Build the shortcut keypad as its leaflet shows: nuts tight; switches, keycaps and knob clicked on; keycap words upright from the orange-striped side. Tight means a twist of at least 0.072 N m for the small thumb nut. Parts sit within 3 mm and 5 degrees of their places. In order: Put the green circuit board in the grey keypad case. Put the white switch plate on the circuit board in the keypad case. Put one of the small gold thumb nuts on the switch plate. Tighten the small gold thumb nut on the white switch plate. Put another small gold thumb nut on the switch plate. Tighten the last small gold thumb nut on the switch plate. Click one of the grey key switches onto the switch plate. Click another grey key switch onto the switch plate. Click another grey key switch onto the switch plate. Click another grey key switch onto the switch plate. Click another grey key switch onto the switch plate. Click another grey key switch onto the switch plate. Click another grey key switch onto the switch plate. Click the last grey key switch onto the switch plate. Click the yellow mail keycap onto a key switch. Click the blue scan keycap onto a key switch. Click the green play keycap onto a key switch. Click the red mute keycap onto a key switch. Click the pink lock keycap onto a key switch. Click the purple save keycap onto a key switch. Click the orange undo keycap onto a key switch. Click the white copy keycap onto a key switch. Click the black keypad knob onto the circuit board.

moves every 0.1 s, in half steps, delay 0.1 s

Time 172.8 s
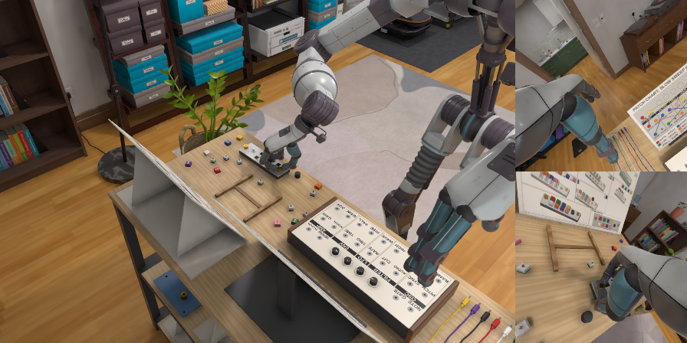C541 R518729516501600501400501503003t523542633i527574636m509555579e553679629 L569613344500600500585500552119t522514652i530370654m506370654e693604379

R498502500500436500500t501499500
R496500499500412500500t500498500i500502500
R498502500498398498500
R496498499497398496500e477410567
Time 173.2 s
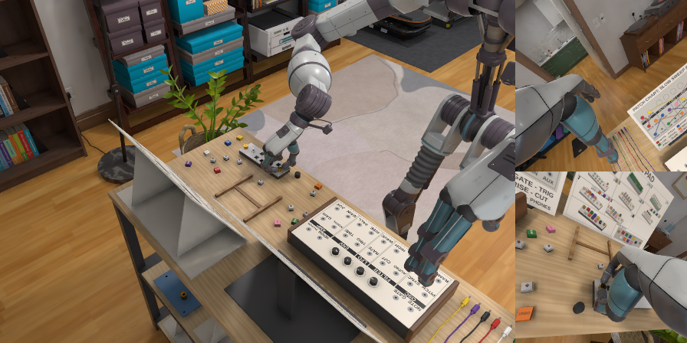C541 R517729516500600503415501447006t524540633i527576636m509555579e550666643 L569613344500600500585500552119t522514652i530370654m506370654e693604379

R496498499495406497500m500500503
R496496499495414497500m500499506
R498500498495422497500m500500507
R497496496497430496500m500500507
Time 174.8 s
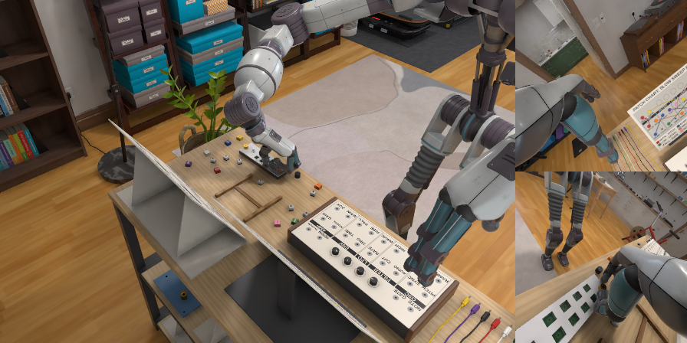C541 R518729514500600499598500481006t524539633i527577636m509554593e529651614 L569613344500600500585500552119t522514652i530370654m506370654e693604379

R504496497504400499500
R504498499504416501500
R502498500504444501500e489486449
R500500500504472501500
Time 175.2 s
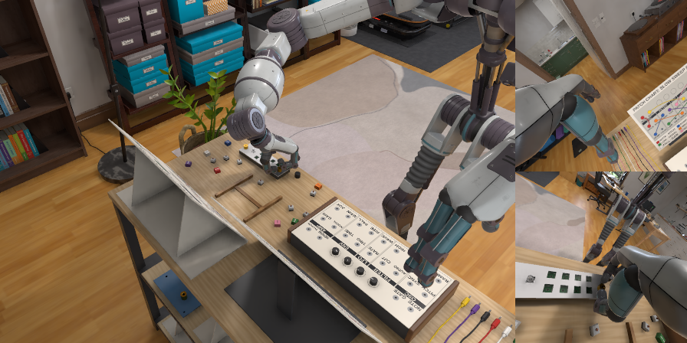C541 R518728514500600499594500535006t524539633i527577636m509554593e526649602 L569613344500600500585500552119t522514652i530370654m506370654e693604379

hold
hold
hold
R500498500500502500500t500504500i500496500
R500500500500504500500t500505500i500495500
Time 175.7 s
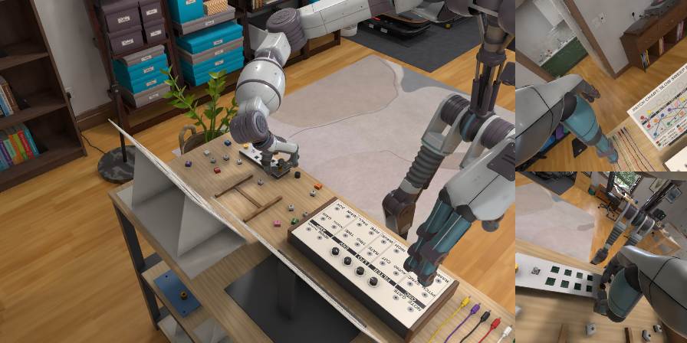C541 R518729514500600501591499541006t524539633i527577636m509554593e526648599 L569613344500600500585500552119t522514652i530370654m506370654e693604379

R500500502500508500500i500495500
R500500500500514500500t500500499i500499499
R500502500500530500500t501502498i501497498m500500498
R498502500500552500500t501505497i501495497m500499496
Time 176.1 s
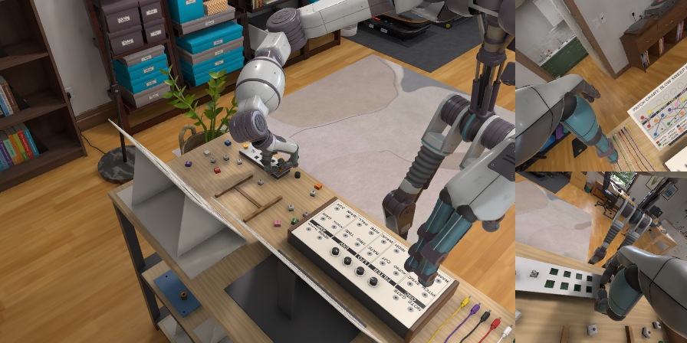C541 R518728514500600501593500536003t523541634i527574636m509554593e526648600 L569613344500600500585500552119t522514652i530370654m506370654e694604379

R496500501500574500500t501506497i501494497
R496500503498592500500t502507498m500500496e516506580
R496500503498600500500t502506498m500500496
R496498503498602500500m500500496
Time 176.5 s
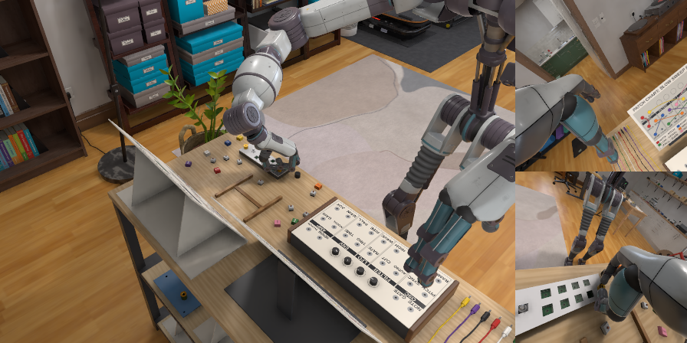C541 R517729514500600502598501481001t523542633i527573635m509554588e529650615 L569613344500600500585500552119t522514652i530370654m506370654e694604379

R497500505496602501500m500500496e529496605
R497500505496602501500
R499500504496598501500m500500496
R499500504496594501500e530482586
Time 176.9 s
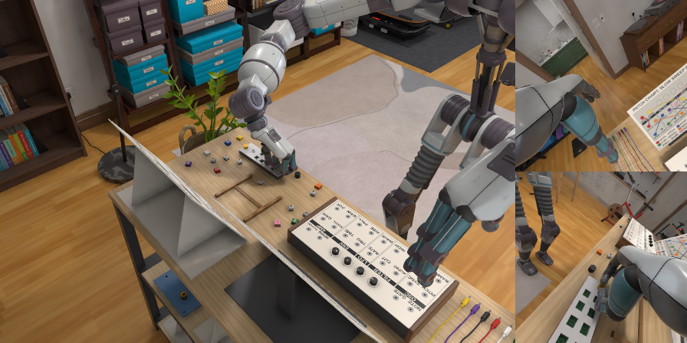C541 R517729514500600503561502421001t523542633i527573635m509554583e535649634 L569613344500600500585500552119t522514652i530370654m506370654e694604379

R501500506496586501500i501494498m500501497
R501500504496578501500e529496560
R501500504496572503500e535514549
R503500504496568503500m500501498
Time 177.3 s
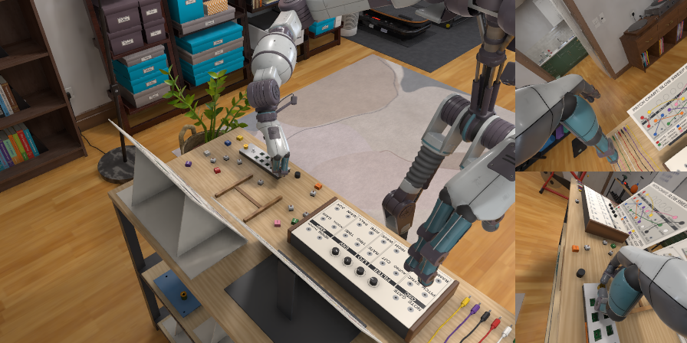C541 R516729515501600503513502401001t524542633i527573635m509555580e538647643 L569613344500600500585500552119t522514652i530370654m506370654e693604379

R503500504496566503500
R501502504498566502500
R503502504500572502500
R503502504500578502500
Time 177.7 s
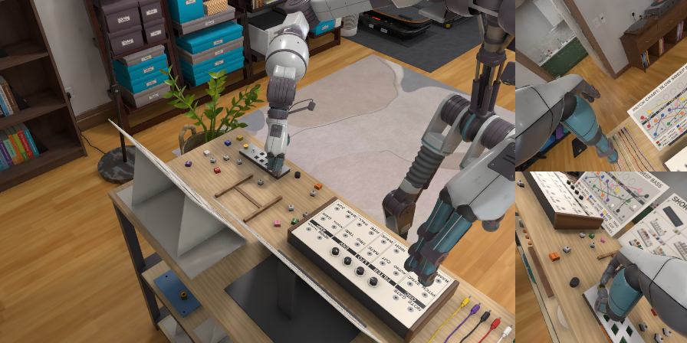C541 R516728516501600501461502408001t524543632i527573636m509556578e545654649 L569613344500600500585500552119t522514652i530370654m506370654e694604379

R503502504500588502500
R503502504501596504500
R505502503501600504500e524584443
R505502503503600504500
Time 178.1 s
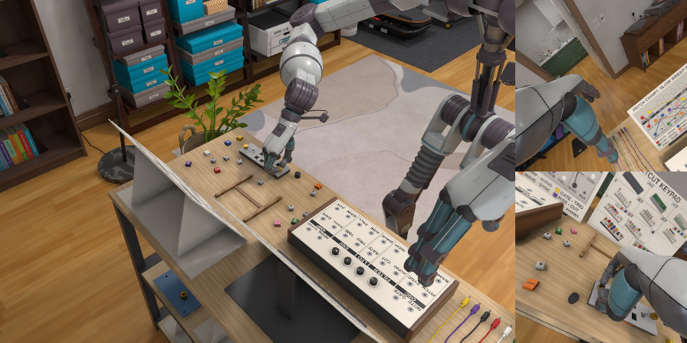C541 R517728516502600501415502448001t523543632i527573636m509556578e551668643 L569613344500600500585500552119t522514652i530370654m506370654e693604379

R504502501503588504500
R504504499503570504500e513562427
R504504499504542501500
R502504500504518501500
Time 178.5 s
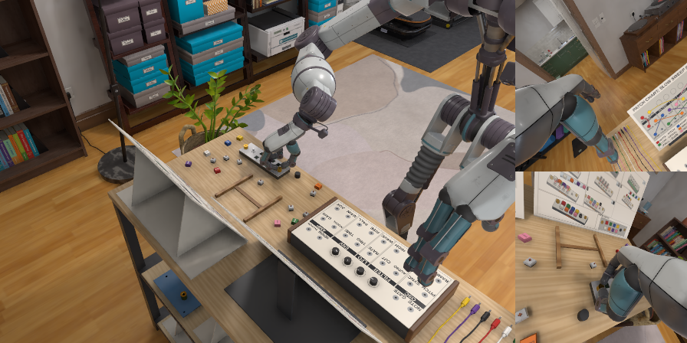C541 R517728516501600499400501501001t522542632i527572635m509556578e554680630 L569613344500600500585500552119t522514652i530370654m506370654e693604379

R502504500
hold
Rt503504499i501496498
R502504500502498500500t501502499i500498499
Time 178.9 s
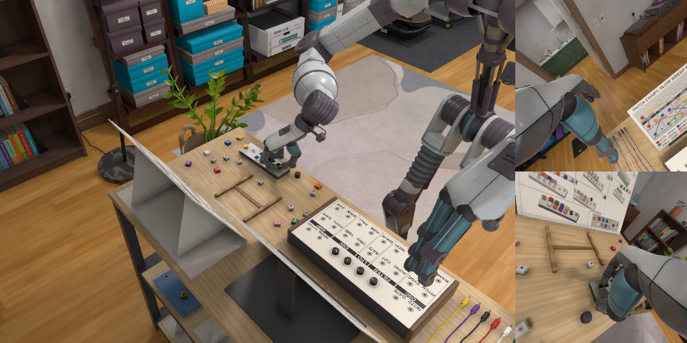C541 R517728516500600501400500505001t522542632i527572635m509556578e554680629 L569613344500600500585500552119t522514652i530370654m506370654e693604379

R502504498502494500500t500499500i500501500
R502504498500478500500
R500504500500456500500t500498500i500501500
R498502500500426500500i500501500e484436572
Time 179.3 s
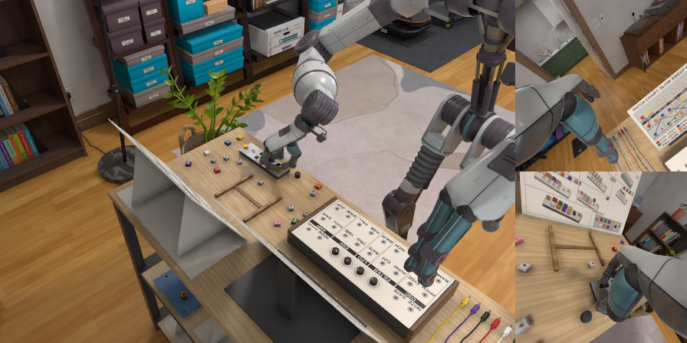C541 R517729516500600501400500495003t522542632i527574635m509556578e553677633 L569613344500600500585500552119t522514652i530370654m506370654e693604379

R498500500500406500500t500497500i500502500
R498500500498408498500
R498500500498424498500
R498498498496452499500t500501501
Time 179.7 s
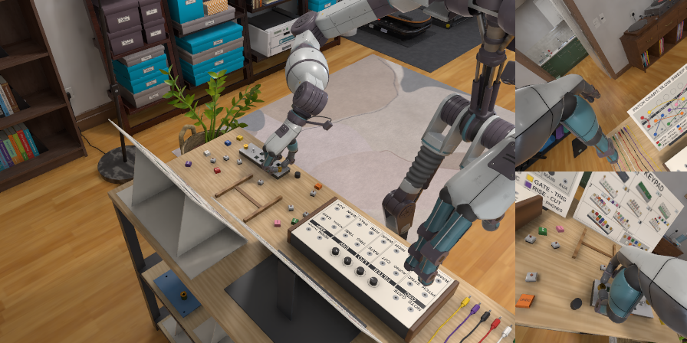C541 R517729516500600503420501440007t522539632i527576635m509556578e549663646 L569613344500600500585500552119t522514652i530370654m506370654e693604379

Rt500501500
Rt501501500i500501500m500499504
Rt501500500m500498508
Rt502501501i500499500m499499514
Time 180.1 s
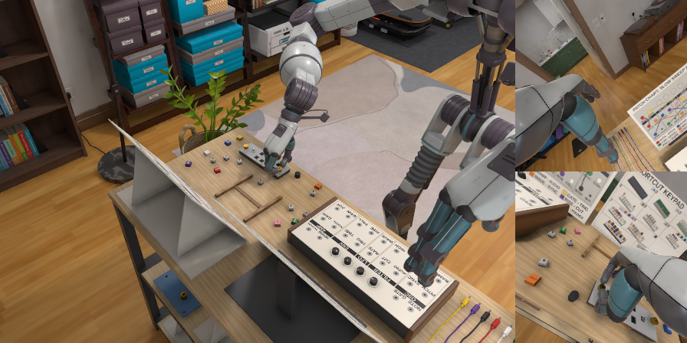C541 R517729516500600501429501429006t522540632i527576635m509555579e549661648 L569613344500600500585500552119t522514652i530370654m506370654e693604379

Rt501504501i500495500
R500502500500502500500t501505501
R500500500500504500500i500498500
R500500500500506500500t501503498i501496498m500500499
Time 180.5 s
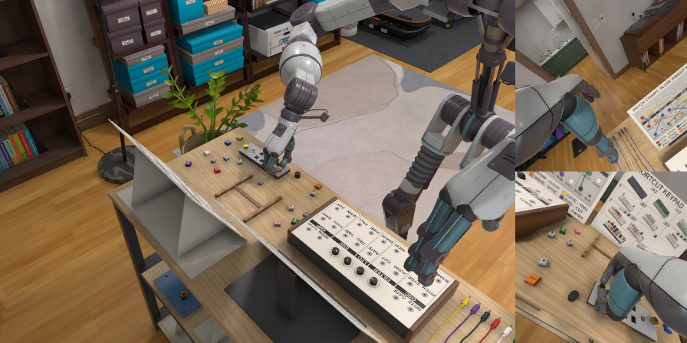C541 R517729516500600501429501430002t524542634i527574636m508554592e549661648 L569613344500600500585500552119t522514652i530370654m506370654e693604379

R500502500500512500500t502509495i502491495m501500496
R500502500500520500500t502514492i503486492e502512489
R502502500500532500500m500500496
R502500500500540500500t502514493i502486492m500500496
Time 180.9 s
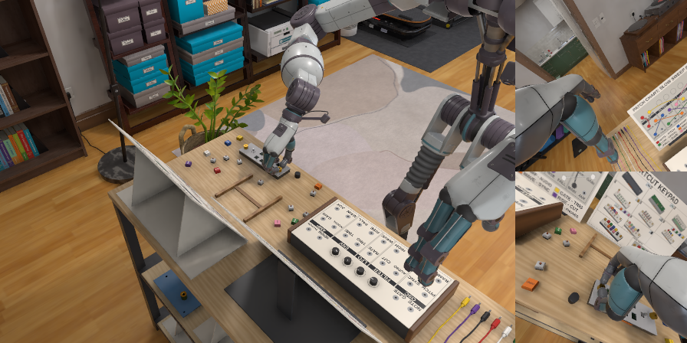C541 R517729516500600501422501438000t524543633i528573635m509554589e550664646 L569613344500600500585500552119t522514652i530370654m506370654e694604379

R502500502500544500500m500500496
R502502502502544500500m500500496
R500502502502544500500m500500496e505536462
R500502502502544502500
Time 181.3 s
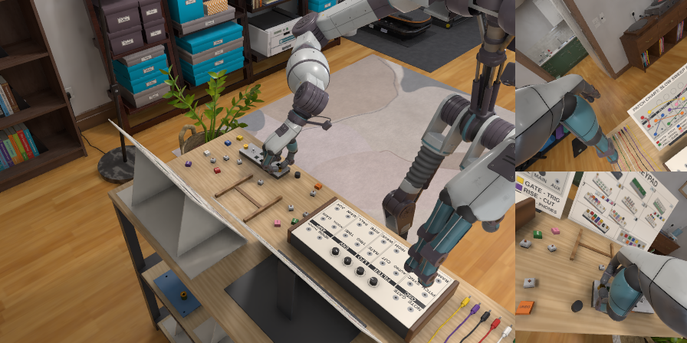C541 R517729516501600500408501461000t522543633i527573635m509554585e552670642 L569613344500600500585500552119t522514652i530370654m506370654e694604379

R502502502502544502500i503486493m500500496
R502502502502544500500
R502502500502538500500
R502502500502530502500t506514493m500502498e502522465
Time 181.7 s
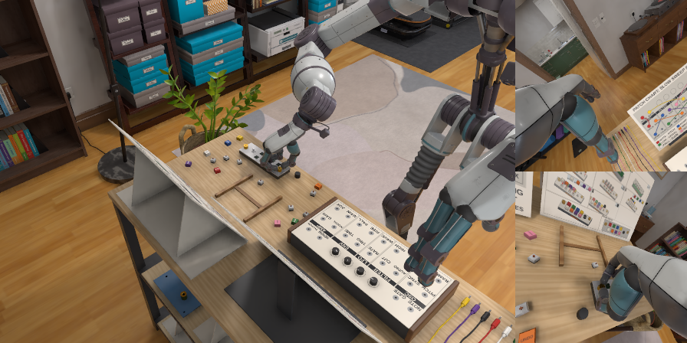C541 R517729516501600500400501490000t521543633i528573635m509554580e553677634 L569613344500600500585500552119t522514652i530370654m506370654e693604379

R502502500502518502500
R500502500500508500500
hold
hold
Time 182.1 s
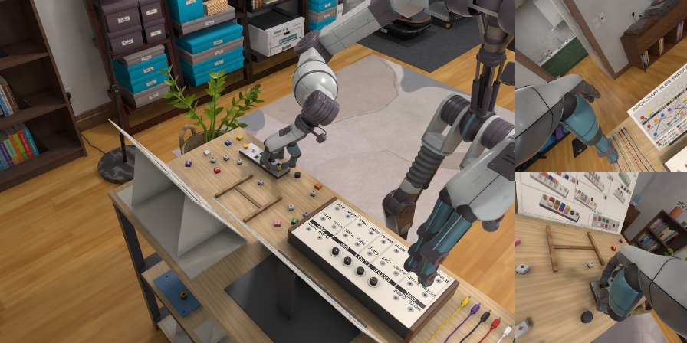C541 R517729516500600500400500505001t521543633i528572635m509556578e554680629 L569613344500600500585500552119t522514652i530370654m506370654e693604379

Rt504508496i501492496
Rt500501500i500499500
Rt500499500i500501500
Rt500499500
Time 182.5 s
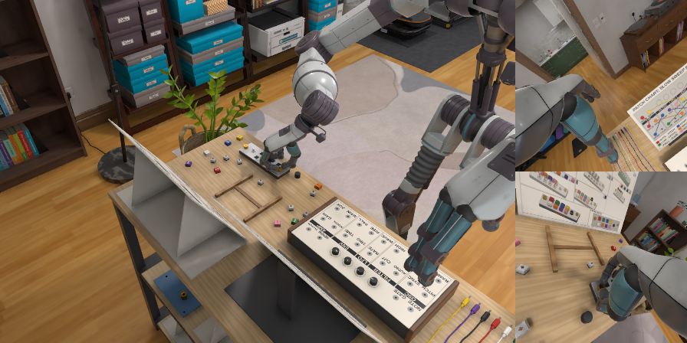C541 R517728516500600500400500505001t520543633i529573635m509556578e554680629 L569613344500600500585500552119t522514652i530370654m506370654e693604379

Rt501498500i500501500
Ri500501500
Rt501496500i500504500
Rt500496500i499505500
hold
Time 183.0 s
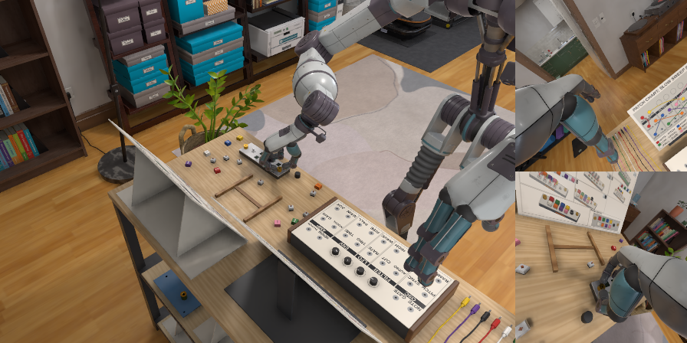C541 R518729516500600501400500505008t521539633i528577635m509556578e554680629 L569613344500600500585500552119t522514652i530370654m506370654e693604379

Rt501499500i499501500m500499506
R500498500t502500500i499500500m500499507
R500494500t503501500m500500507
R500488500i499500500m500500507
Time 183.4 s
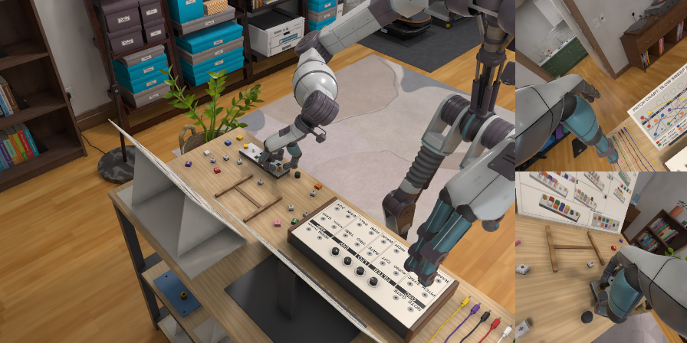C541 R518728516500600501400500505009t522538633i527578635m509555585e554680629 L569613344500600500585500552119t522514652i530370654m506370654e693604379

R500480500m500500507
R500478500m500499506
hold
hold
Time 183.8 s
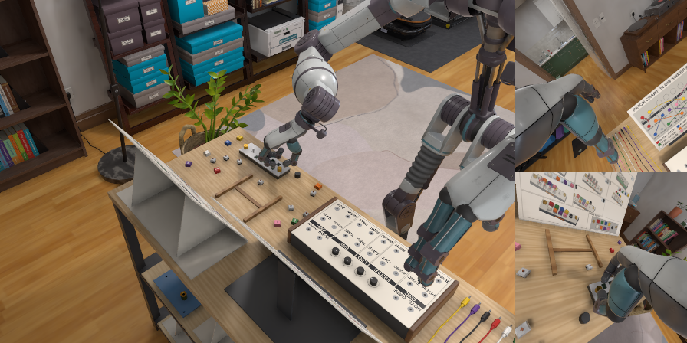C541 R518725516500600500400500505008t524538633i526578635m509555592e553679629 L569613344500600500585500552119t522514652i530370654m506370654e693604379

hold
R500500500
R498498500
R487492504
R467484510500496500500
R435476522500476500500
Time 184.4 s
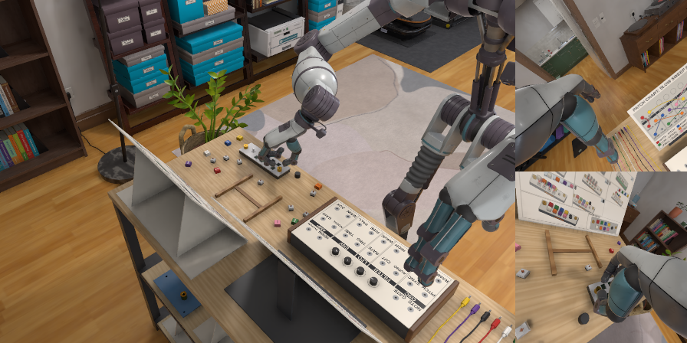C541 R516724517500600501400500505008t524538633i526578635m509554592e552678630 L569613344500600500585500552119t522514652i530370654m506370654e693604379

R406472531500454500500
R393476537500436500500e474406584
R393484537500426500500
R397494537498424498500
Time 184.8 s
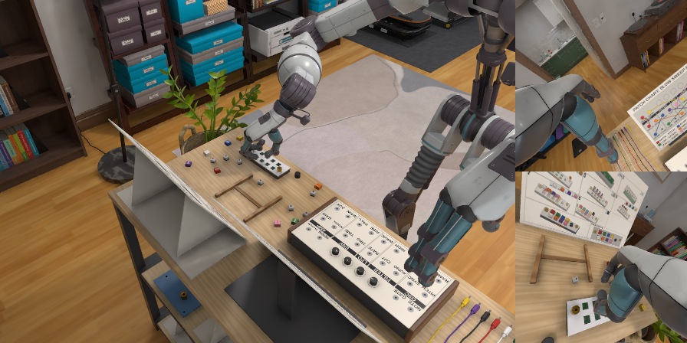C541 R498719523500600503404501471008t524538633i526578635m509554592e547662644 L569613344500600500585500552119t522514652i530370654m506370654e693604379

R402500534496424499500
R410504530496432499500e481432530
R415510527496440499500e478446512
R419512527496446499500e479464496
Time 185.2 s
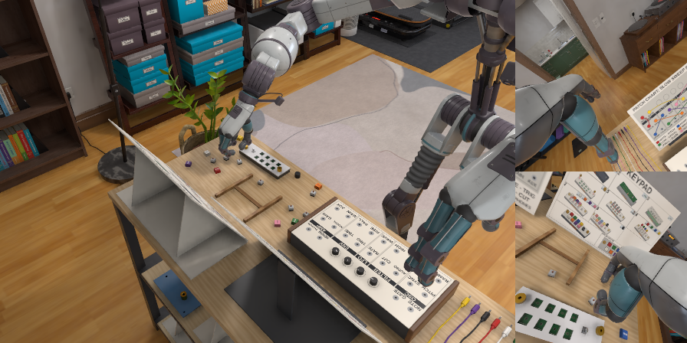C541 R481719529501600503427502432008t524538633i526578635m509554592e545652649 L569613344500600500585500552119t522514652i530370654m506370654e693604379

R419522527496452501500
R419526527496460501500
R437528521498476500500
R458520514
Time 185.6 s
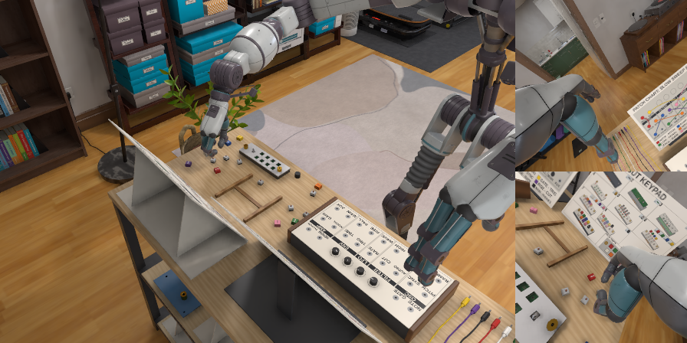C541 R464723534500600501454501411008t524538633i526578635m509554592e540648646 L569613344500600500585500552119t522514652i530370654m506370654e693604379

R481508505
R494504503
hold
R500500500500500500500
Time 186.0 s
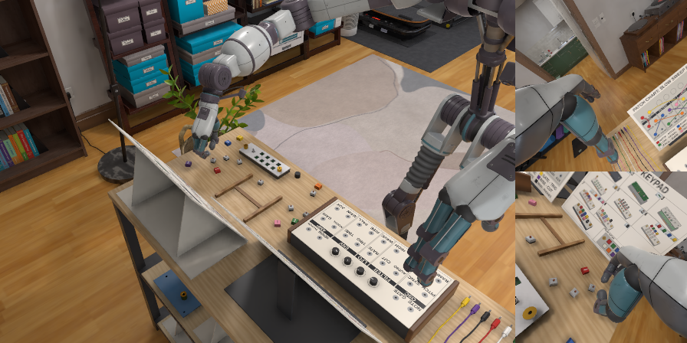C541 R459726536500600501457501410008t524538633i526578635m509554592e539649643 L569613344500600500585500552119t522514652i530370654m506370654e693604379

hold
hold
R507510493
R512518486
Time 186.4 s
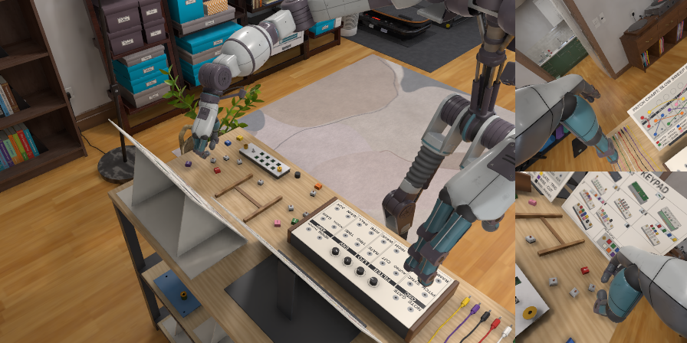C541 R459726536500600501457501410008t524538633i526578635m509554592e539649643 L569613344500600500585500552119t522514652i530370654m506370654e693604379

R514528485500502500500
R506528491
R503526495
R502518498
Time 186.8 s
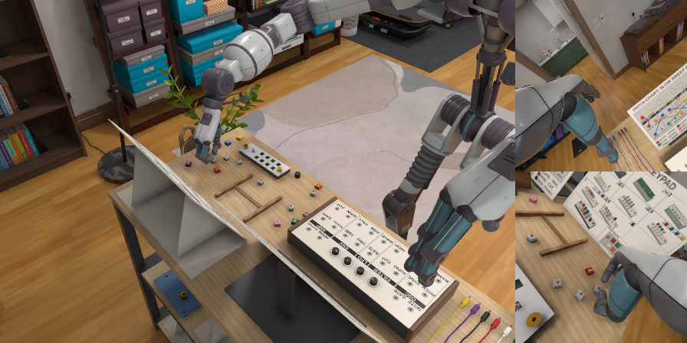C541 R461730534500600501456501410008t524538633i526578635m509554592e540651642 L569613344500600500585500552119t522514652i530370654m506370654e693604379

hold
hold
hold
hold
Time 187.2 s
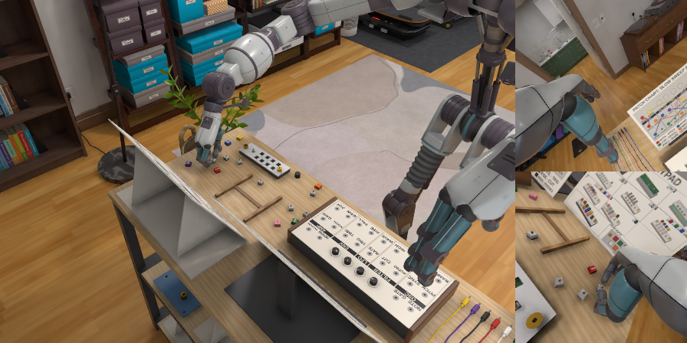C541 R461733533500600501456501410008t524538633i526578635m509554592e540652641 L569613344500600500585500552119t522514652i530370654m506370654e693604379

Rt500501500i500498500
Rt500504500i500495500
hold
Rt501504500i501495500
Ri501495500
Rt500502500i500495500
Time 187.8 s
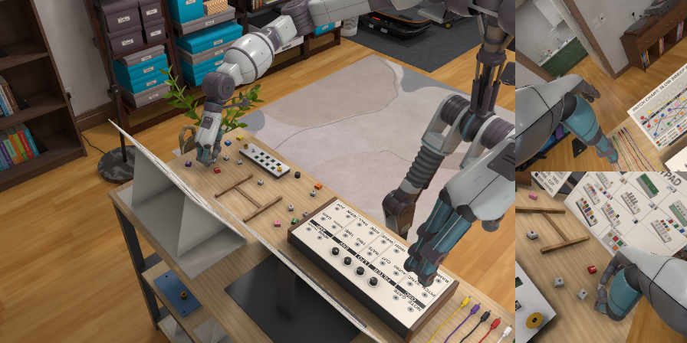C541 R461733533500600501456501410002t524542633i527574635m509554592e540652641 L569613344500600500585500552119t522514652i530370654m506370654e693604379

Rt500499499i500499499
Rt500502499i500498498m500500498
Rt501504498i501496497m500499496
Rt501505498
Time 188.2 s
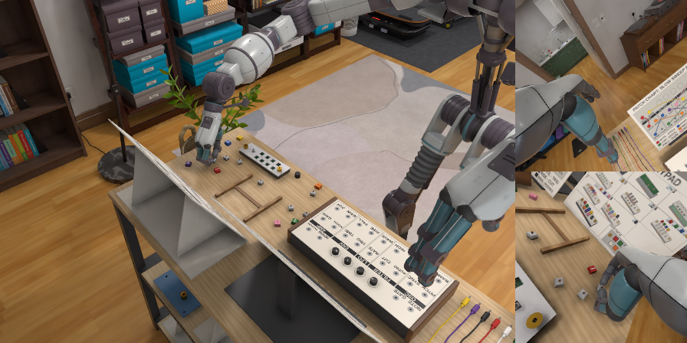C541 R461733533500600501456501410002t524541633i527572635m509555591e540652641 L569613344500600500585500552119t522514652i530370654m506370654e693604379

Rt501506498i501495498m500500496
R500496500m500500496
R500490500m500500496
R502482502i501494497m500500496
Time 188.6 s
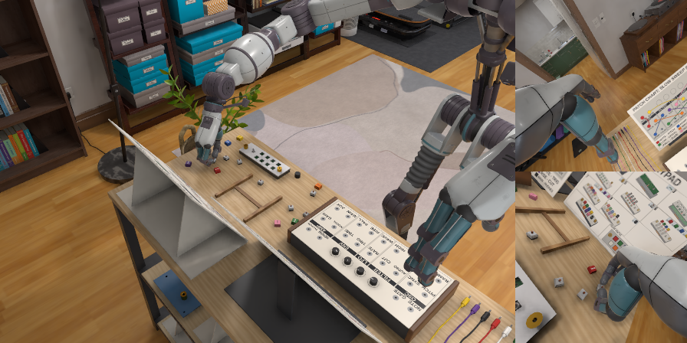C541 R461732533500600501456501410001t524542633i527572636m509554586e540652641 L569613344500600500585500552119t522514652i530370654m506370654e693604379

R506476501m500500496
R508478501
R506484501m500500496
R504492501
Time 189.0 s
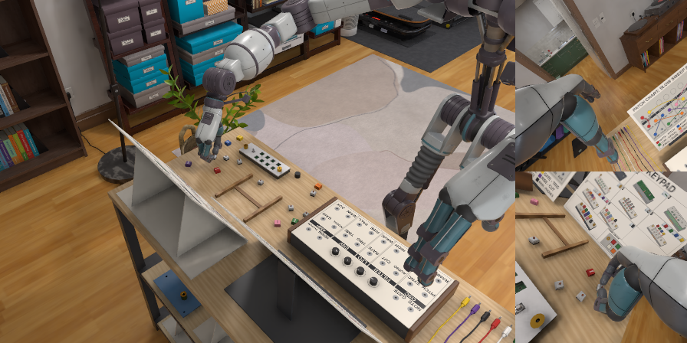C541 R462728533500600501456501410001t524542633i527572636m509554582e540650643 L569613344500600500585500552119t522514652i530370654m506370654e693604379

hold
Rm500502499
hold
hold
R500490500
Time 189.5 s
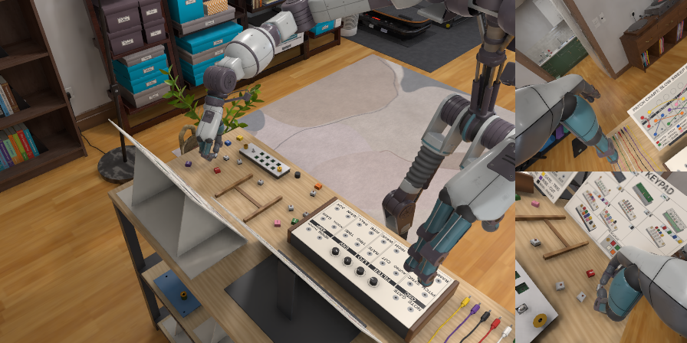C541 R462727533500600501456501410002t524542633i527572636m509556579e540650643 L569613344500600500585500552119t522514652i530370654m506370654e693604379

R504476499
R519460503500506500500
R540456507500514500500
R567462508500522500500e519468551
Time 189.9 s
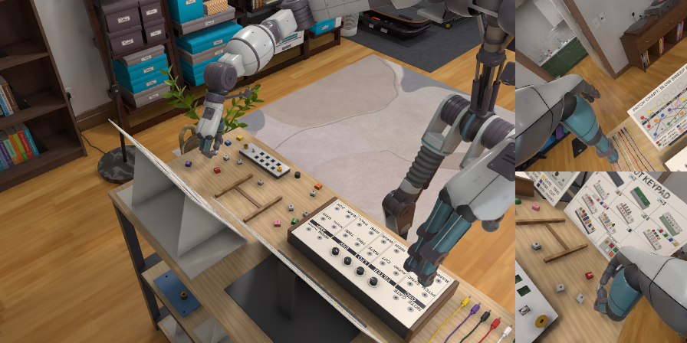C541 R465722534500600501454501411002t524542633i527572636m509556579e541647648 L569613344500600500585500552119t522514652i530370654m506370654e693604379

R583476512500528500500
R592488512500532500500
R594500514500534498500
R594502512500534498500
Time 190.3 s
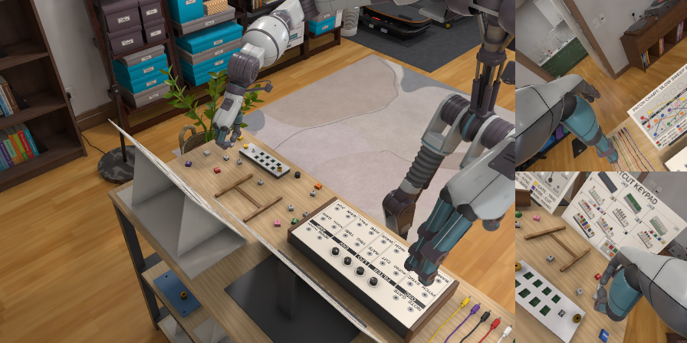C541 R482717536500600501437501422002t524542633i527572636m509556579e547643658 L569613344500600500585500552119t522514652i530370654m506370654e694604379

R590504512500532500500
R581512510500526500500
R568520508500518498500
R541530505502510498500
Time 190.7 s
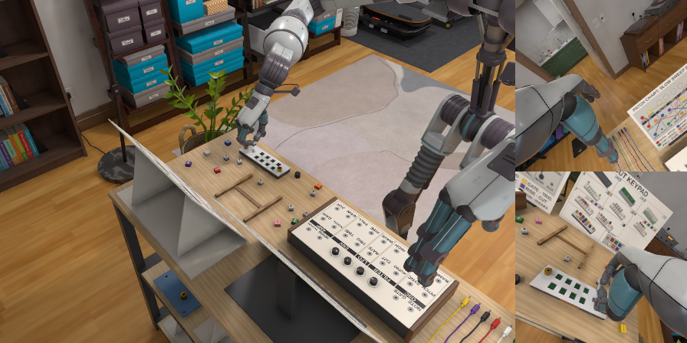C541 R499719538500600500422500437002t524542633i527572636m509556579e552645664 L569613344500600500585500552119t522514652i530370654m506370654e694604379

R514536501
R500534500e499510494
R498522498e497504496
R500510500
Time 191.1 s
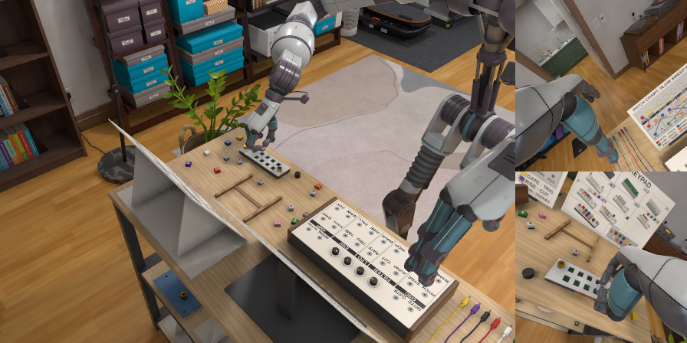C541 R503725539501600501420501439002t524542633i527572636m509556579e553647663 L569613344500600500585500552119t522514652i530370654m506370654e693604379

hold
hold
hold
hold
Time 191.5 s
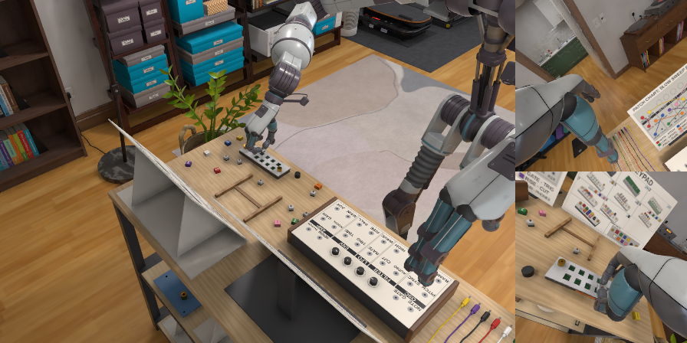C541 R503726539501600501421501439002t524542633i527572636m509556579e553647663 L569613344500600500585500552119t522514652i530370654m506370654e694604379

R500506500
R500512500
R500514500
R500510500
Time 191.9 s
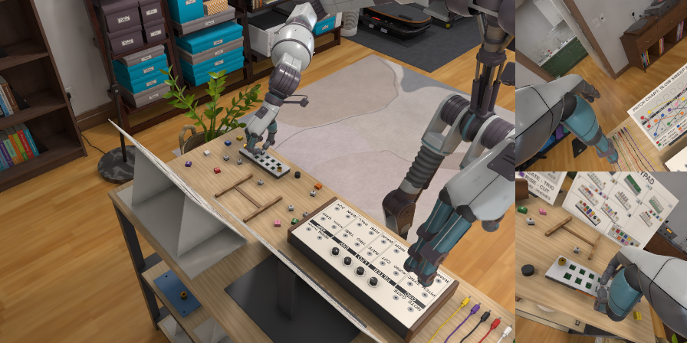C541 R503727539501600501421501439002t524542633i527572636m509556579e553648663 L569613344500600500585500552119t522514652i530370654m506370654e693604379

R500506500
hold
R500502500500500502500
hold
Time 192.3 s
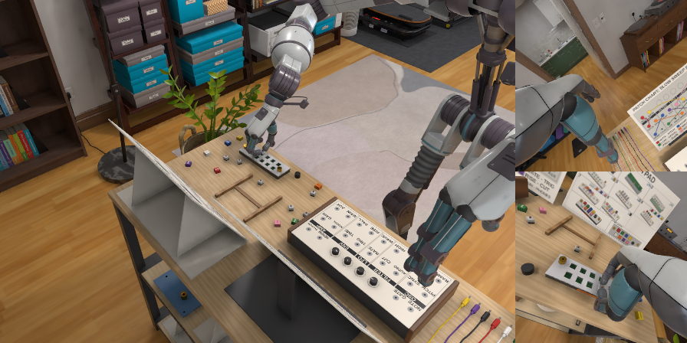C541 R503729539501600501421501439002t524542633i527572636m509556579e553648663 L569613344500600500585500552119t522514652i530370654m506370654e694604379

hold
Rt500505498i500496498
Rt500502499i500499499
Rt500499500i500501500
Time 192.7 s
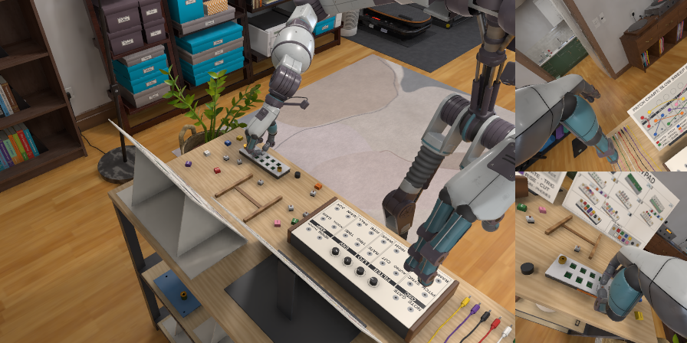C541 R503729539500600501421501439002t524542633i527572636m509556579e553649663 L569613344500600500585500552119t522514652i530370654m506370654e694604379

hold
Rt500498500i500501500
Rt500498500i499503500m500499505
Rt500499500m500498509
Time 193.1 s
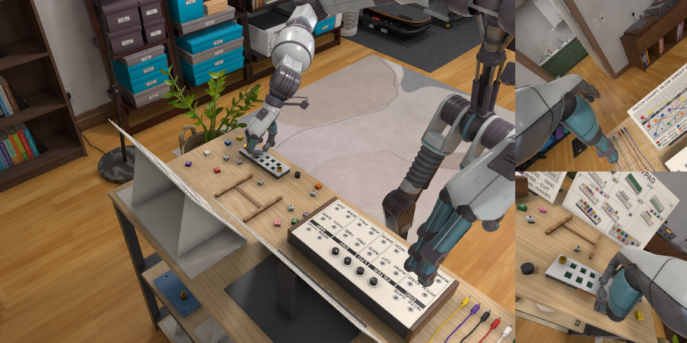C541 R503729539500600501421501439004t524540633i527573635m509556580e553649663 L569613344500600500585500552119t522514652i530370654m506370654e694604379

Rm500498509
R500498500i500501500m500500507
R498488502t500501500m500500505
R499476506m500500504
